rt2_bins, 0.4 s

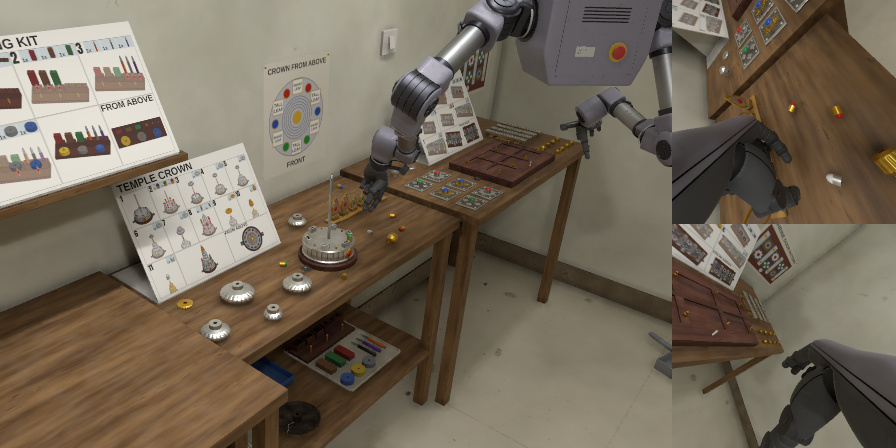R 308 -283 188, 12 -38 -92, 92 -30 25, 96, tips 15 -12 123, 26 105 124, 5 106 125, -16 106 122, -40 102 103. L 142 491 70, -20 45 -87, -80 44 41, 17, tips 15 -24 124, 22 -69 125, 5 -44 74, -11 -40 66, -27 -37 59. Base. Camera -1541 937 888, 87 -18 -45, -18 -98 5

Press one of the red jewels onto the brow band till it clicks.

0 128 128 128 128 128 128 0 128 128 128 128 128 128 128 128 128 128 128 128 128 128 128 146 103 129 154 63 152 208 128 128 128 128 128 128 128 128 128 128 128 128 128 128 128 128 128 128
